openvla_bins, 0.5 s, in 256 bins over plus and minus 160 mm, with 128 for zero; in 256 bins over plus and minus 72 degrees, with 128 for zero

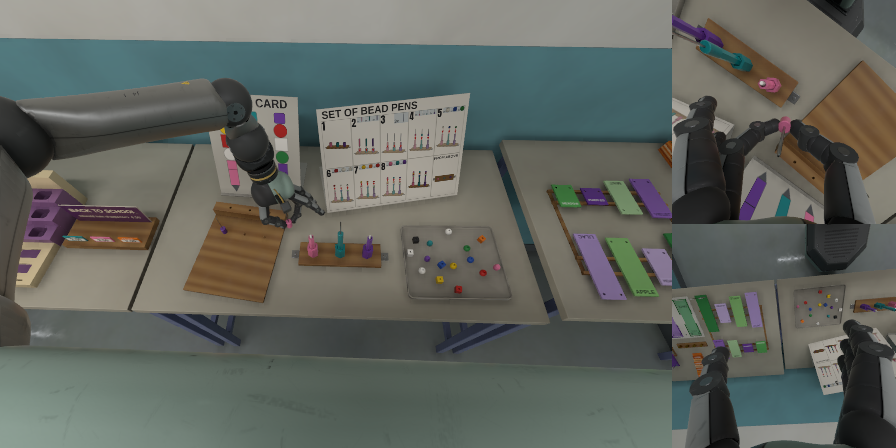R 512 -98 323, 0 52 85, -100 -3 2, 126, tips 0 -75 145, 23 74 147, 0 74 147, -23 74 147. L -118 -9 724, 20 63 75, -87 46 -15, 8, tips 0 14 144, 23 -81 144, 0 -11 146, -23 -78 145. Base. Head 2 59. Camera 762, 0 -52 -86

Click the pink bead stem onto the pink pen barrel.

129 128 128 128 128 128 255 128 128 128 128 128 128 128 128 128 128 128 128 159 133 120 127 116 106 0 128 128 128 128 128 128 128 128 128 128 128 128 128 128 128 128 128
